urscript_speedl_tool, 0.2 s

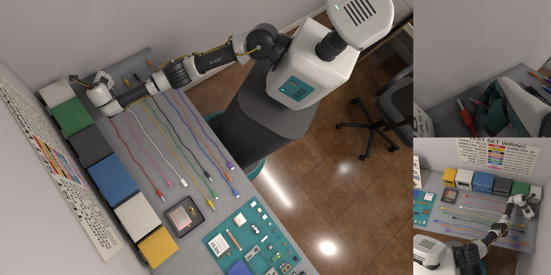R -297 1118 577, -41 90 13, 31 0 95, 0, tips 18 35 106, 19 55 108, 7 43 67, -10 40 59, -21 39 54. Base. Camera 1118, 18 94 30, 98 -18 0

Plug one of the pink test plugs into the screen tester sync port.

speedl(in_tool([0.000, 0.000, 0.000, 0.00, 0.00, 0.00]), a=5)
rq_move(255)
set_thumb([0.000, 0.000, 0.000])
set_index([0.000, 0.000, 0.000])
set_middle([0.000, 0.000, -0.009])
set_ring([0.000, 0.004, -0.008])
set_little([-0.002, 0.005, -0.006])
set_base([0.000, 0.000, 0.00])
